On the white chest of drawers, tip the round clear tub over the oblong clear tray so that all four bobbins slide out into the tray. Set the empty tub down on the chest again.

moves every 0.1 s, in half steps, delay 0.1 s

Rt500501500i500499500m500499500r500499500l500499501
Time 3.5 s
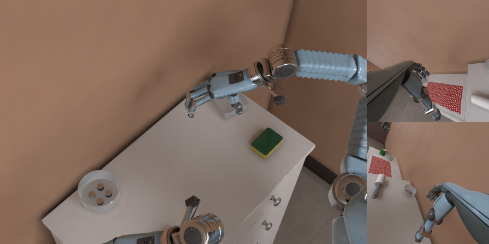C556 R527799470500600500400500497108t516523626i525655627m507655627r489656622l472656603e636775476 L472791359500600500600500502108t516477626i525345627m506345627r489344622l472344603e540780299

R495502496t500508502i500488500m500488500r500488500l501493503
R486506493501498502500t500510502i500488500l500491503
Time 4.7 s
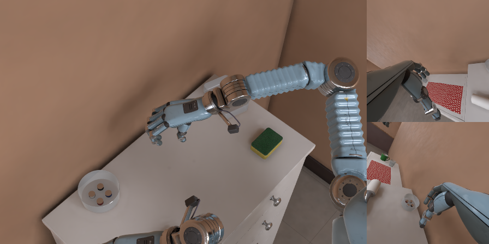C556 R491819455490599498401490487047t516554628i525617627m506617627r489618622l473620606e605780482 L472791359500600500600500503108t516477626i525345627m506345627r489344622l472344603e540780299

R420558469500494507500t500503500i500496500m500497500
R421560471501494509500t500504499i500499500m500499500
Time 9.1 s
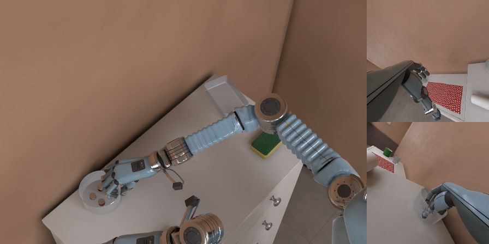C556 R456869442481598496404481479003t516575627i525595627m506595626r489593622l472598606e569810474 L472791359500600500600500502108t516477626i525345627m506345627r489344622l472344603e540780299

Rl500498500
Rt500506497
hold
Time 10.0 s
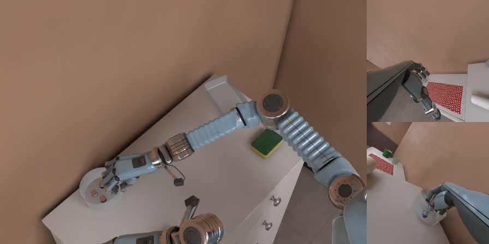C556 R458862444481598496404481480003t517575625i525595627m506594626r489592622l472598607e573803477 L472791359500600500600500503108t516477626i525345627m506345627r489344622l472344603e540780299

R553440544
R565448555502502499500
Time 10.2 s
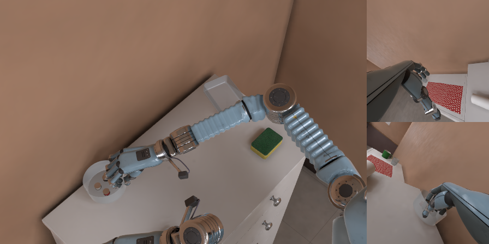C556 R463855448481598497404481480003t517576625i525595627m506594626r489592622l472598606e579797479 L472791359500600500600500502108t516477626i525345627m506345627r489344622l472344603e540780299

R574456564503502498500
R579466568506502494500 L502498499
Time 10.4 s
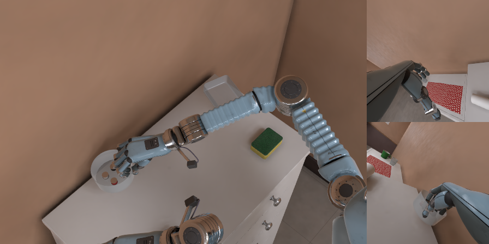C556 R470850455482598498404481481003t517576625i525595627m506594626r489592622l472598606e588792482 L472791359500600500600500502108t516477626i525345627m506345627r489344622l472344603e540780299

R579472568507502493500
R580478569511502491500
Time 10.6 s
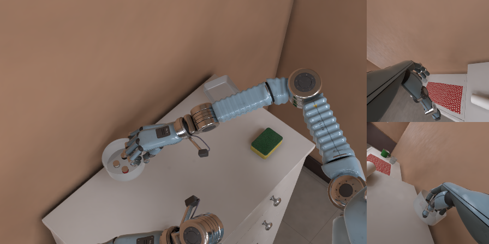C556 R479846463484599500403484482002t517576625i525595627m506594626r489592622l472597606e596787483 L472791359500600500600500502108t516477626i525345627m506345627r489344622l472344603e540780299

R581480568511502488500r500498499
R581484568513502487500
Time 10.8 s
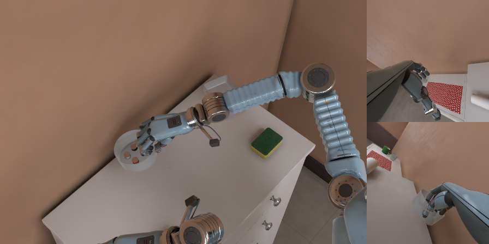C556 R488844471487599505402488482002t517576625i525595627m506594626r489592623l472597606e604783483 L472791359500600500600500502108t516477626i525345627m506345627r489344622l472344603e540780299

R581486571516502487500
R581488571514502486500
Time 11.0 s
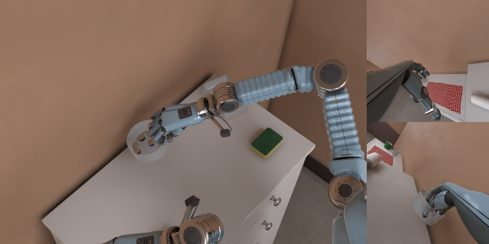C556 R497843478491599510402493482002t517576625i525595627m506594626r489591622l472597606e611779482 L472791359500600500600500502108t516477626i525345627m506345627r489344622l472344603e540780299

R581490571516504484500e557480488
R581492571518504483500
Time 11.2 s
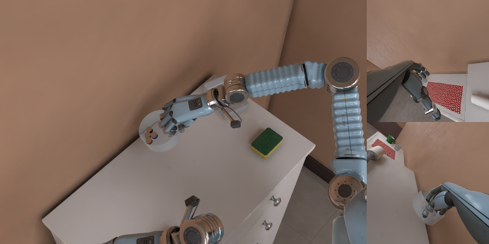C556 R506841486497599515401499483002t517576625i525595627m506594626r489591622l472597606e617776481 L472791359500600500600500502108t516477626i525345627m506345627r489344622l472344603e540780299

R581494571518502483500
R581492571519504482500
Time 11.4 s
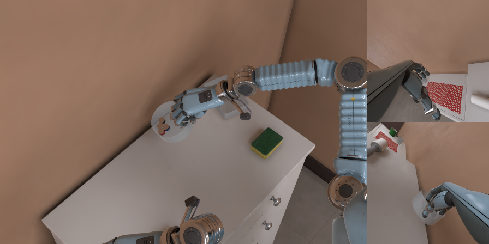C556 R515841494503598522401506485002t517576625i525595627m506594626r489591622l472597606e623775479 L472791359500600500600500502108t516477626i525345627m506345627r489344622l472344603e540780299

R581494571521504481500
R580496569520504480500
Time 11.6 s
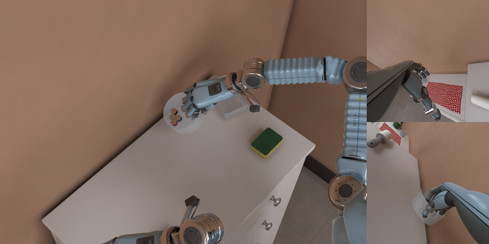C556 R524840502509595529402513487002t517576625i525595627m506594626r489591622l472597606e627773478 L472790359500600500600500502108t516477626i525345627m506345627r489344622l472344603e540780299

R578496571522504478500
R576496567523504477500
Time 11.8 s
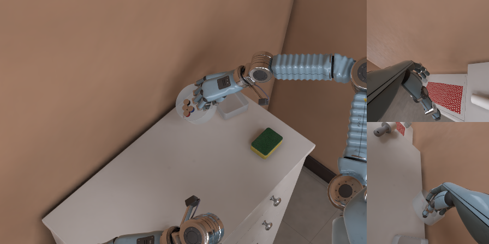C556 R533840510517592536403522489002t517576625i525595627m506594626r489591622l472597606e630771476 L472791359500600500600500502108t516477626i525345627m506345627r489344622l472344603e540780299

R570496562523504477500
R559496552520504480500
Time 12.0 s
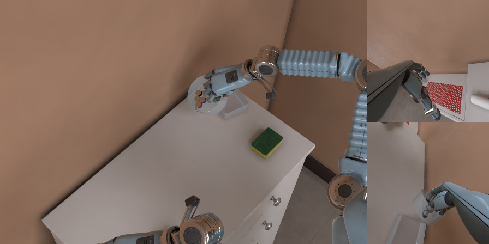C556 R542839518525587543405531493002t517576625i525595627m506594626r489591622l472597606e632769474 L472791359500600500600500502108t516477626i525345627m506345627r489344622l472344603e540780299

R548498543518504483500
R534498530513502487500l500498500
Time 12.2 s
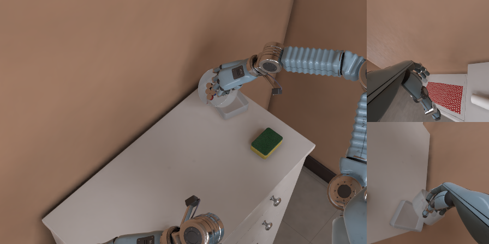C556 R548838524531581549407538497002t517576625i525595627m506594626r489591622l472597606e633768473 L472791359500600500600500502108t516477626i525345627m506345627r489344622l472344603e540780299

R524498518509502492500t500505499
R511498509507502496500
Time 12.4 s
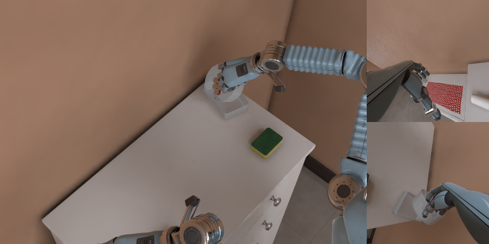C556 R551838527535578552409542499002t517576625i525595627m506594626r489591622l472597606e633767473 L472791359500600500600500502108t516477626i525345627m506345627r489344622l472344603e540780299

hold
Ri499495498
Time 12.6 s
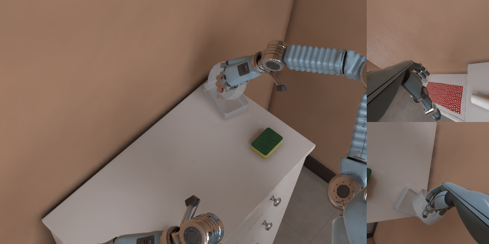C556 R552838528537576553410543501003t517575625i525594627m506594626r489591622l472596606e633767473 L472791359500600500600500502108t516477626i525345627m506345627r489344622l472344603e540780299

hold
hold
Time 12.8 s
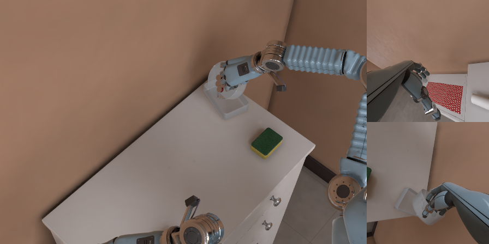C556 R552838528537576553410543501002t517575625i525594627m506594626r489591622l472596606e633767473 L472791359500600500600500502108t516477626i525345627m506345627r489344622l472344603e540780299

hold
R501498497
hold
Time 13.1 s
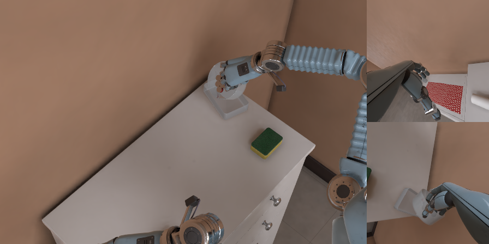C556 R552838528537576553410543501002t517575625i525594627m506594626r489591622l472596606e633767473 L472791359500600500600500502108t516477626i525345627m506345627r489344622l472344603e540780299

Rr500498499
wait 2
R502500499505498497500
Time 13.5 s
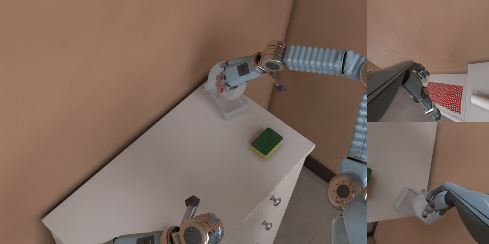C556 R552838528537576553410543501002t517575625i525594627m506594626r489591622l472596606e633767473 L472791359500600500600500502108t516477626i525345627m506345627r489344622l472344603e540780299

R502500499510498493500
R503500501514498488500
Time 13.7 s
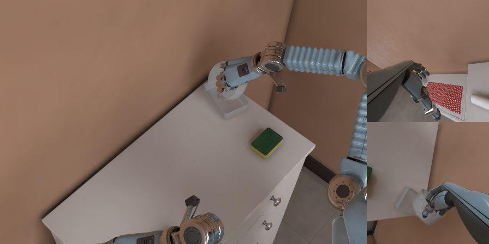C556 R553838528538573556411545501002t517575625i525594627m506594626r489591622l472596606e632766473 L472791359500600500600500502108t516477626i525345627m506345627r489344622l472344603e540780299

R503502501519498485500
R503504501522498483500
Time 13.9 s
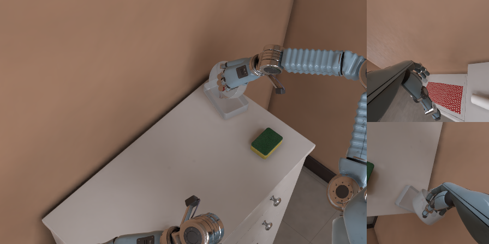C556 R553838528542567561414550504002t517575625i525594627m506594626r489591622l472596606e631765472 L472791359500600500600500502108t516477626i525345627m506345627r489344622l472344603e540780299

R503506501527496482500
R503506501528496481500
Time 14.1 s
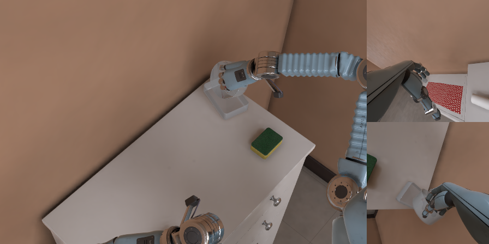C556 R554838529545558568417555508002t517575625i525594627m506594626r489591622l472596606e629764472 L472791359500600500600500503108t516477626i525345627m506345627r489344622l472344603e540780299

R502506499529496478500
R502508499529494478500
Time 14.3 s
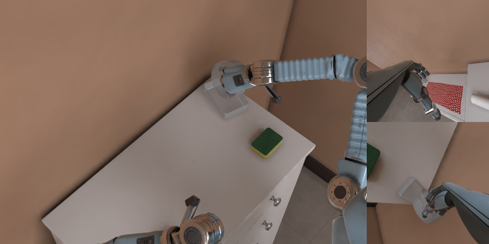C556 R554839529549546574422561513002t517575625i525594627m506594626r489591622l472596606e626764473 L472791359500600500600500503108t516477626i525345627m506345627r489344622l472344603e540780299

R501508497527494480500
R502508496527496480500
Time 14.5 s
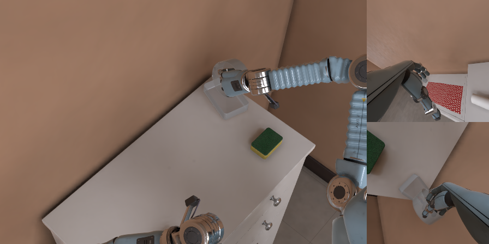C556 R554839529550534580426565518002t517575625i525594627m506594626r489591622l472596606e623765474 L472791359500600500600500503108t516477626i525345627m506345627r489344622l472344603e540780299

R501508497527496480500
R498508497524496479500
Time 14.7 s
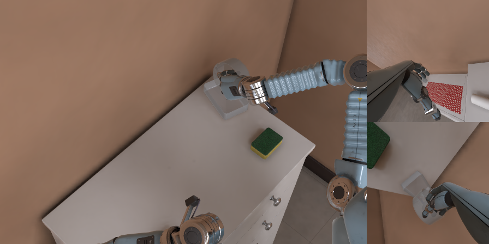C556 R554840529551522583431568524002t517575625i525594626m506594626r489591622l472596606e620766475 L472791359500600500600500502108t516477626i525345627m506345627r489344622l472344603e540780299

R497508495522498478500
R497508495520500480500
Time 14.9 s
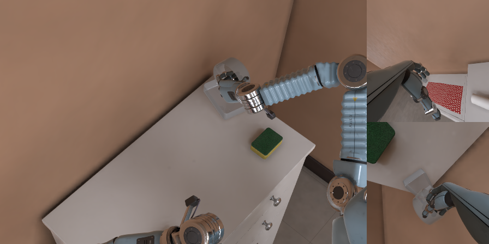C556 R554840529552511585437572529002t517575625i525594626m506594626r489591622l472596606e617769477 L472791359500600500600500502108t516477626i525345627m506345627r489344622l472344603e540780299

R497508495520500480500
R497506495518500481500
